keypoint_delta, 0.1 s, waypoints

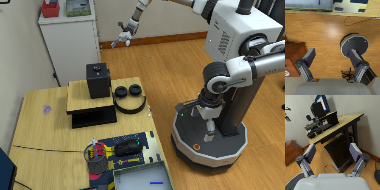R -146 726 1217, -31 7 -95, -90 30 31, 96. L 205 577 442, 0 100 0, -21 0 98, 96. Camera 798, 1 69 72, 100 -1 0

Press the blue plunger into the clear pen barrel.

R500513500500501500500501500 L500514500
